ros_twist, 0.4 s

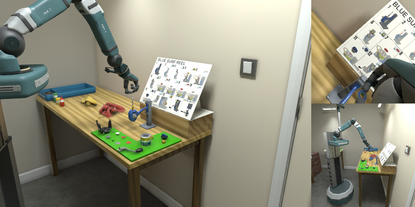R 533 343 1024, 3 0 -100, 81 59 2, 6, tips 18 32 106, 18 61 108, 7 44 65. Base. Camera 419 -990 1391, 17 94 -30, 98 -18 0

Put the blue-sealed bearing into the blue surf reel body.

twist: {linear: {x: 0.003, y: -0.022, z: 0.011}, angular: {x: 0.01, y: 0.00, z: -0.04}}
gripper: {position: 0.003}
thumb: {thumb_x: -0.002, thumb_y: -0.001, thumb_z: 0.002}
index: {index_x: 0.000, index_y: 0.000, index_z: 0.000}
middle: {middle_x: 0.000, middle_y: 0.002, middle_z: -0.002}
cmd_vel: {linear: {x: 0.000, y: 0.000}, angular: {z: 0.000}}
